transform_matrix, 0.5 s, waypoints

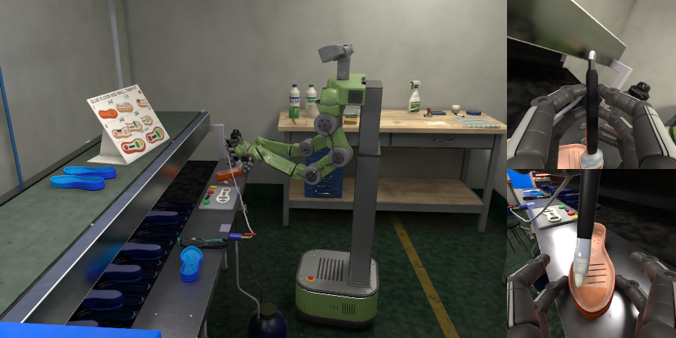R 611 -77 31, 36 87 -35, 92 -39 0, 111, tips 18 -65 146, 18 62 147, -18 40 146, -18 -40 147. L 635 -28 172, 81 -59 -6, -52 -75 40, 9, tips 19 13 145, 18 -13 145, -18 -13 145, -18 15 146. Base. Camera -48 2258 869, 22 -92 -33, -97 -23 -1
right matrix: 0.134 0.922 0.363 0.611 0.319 -0.387 0.865 -0.077 0.938 0.000 -0.346 0.031; gripper: 0.111; thumb: 0.018 -0.065 0.146; index: 0.018 0.062 0.147; middle: -0.018 0.040 0.146; ring: -0.018 -0.040 0.147
left matrix: 0.282 -0.521 0.806 0.635 0.296 -0.752 -0.590 -0.028 0.913 0.405 -0.058 0.172; gripper: 0.009; thumb: 0.019 0.013 0.145; index: 0.018 -0.013 0.145; middle: -0.018 -0.013 0.145; ring: -0.018 0.015 0.146
base: 0.000 0.000 0.000

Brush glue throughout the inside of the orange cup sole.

right matrix: 0.133 0.922 0.363 0.612 0.321 -0.387 0.865 -0.077 0.938 0.001 -0.347 0.031; gripper: 0.110; thumb: 0.018 -0.064 0.146; middle: -0.018 0.033 0.146; ring: -0.018 -0.032 0.146
left matrix: 0.218 -0.534 0.817 0.694 0.172 -0.803 -0.570 0.036 0.961 0.264 -0.083 0.190; gripper: 0.000; thumb: 0.018 -0.010 0.133; index: 0.018 0.021 0.125; middle: -0.018 0.019 0.127; ring: -0.018 -0.019 0.127
